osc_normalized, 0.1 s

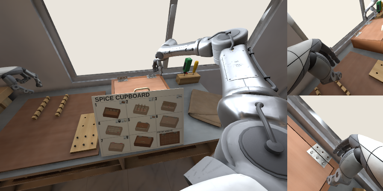R 758 -534 141, -12 2 -99, 99 -10 -12, 69, tips 12 8 133, 25 92 135, 7 94 135, -11 94 131. L 764 193 261, 0 -29 -96, -66 72 -22, 24, tips 15 -30 134, 26 -70 135, 6 -70 136, -11 -44 71. Base. Head -30 41. Camera 131 -43 591, 65 -38 -66, -50 -87 0

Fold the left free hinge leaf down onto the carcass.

[-0.008, 0.074, 0.030, 0.000, 0.000, 0.000, -0.33, 0.000, 0.000, 0.000, 0.000, 0.000, 0.000, 0.000, 0.000, 0.000, 0.000, 0.000, 0.000, 0.000, 0.000, 0.000, 0.000, 0.000, 0.000, 0.53, 0.000, 0.000, 0.000, 0.000, 0.000, 0.000, 0.000, 0.000, 0.000, 0.000, 0.000, 0.000, 0.000, 0.000, 0.000, 0.000, 0.000]
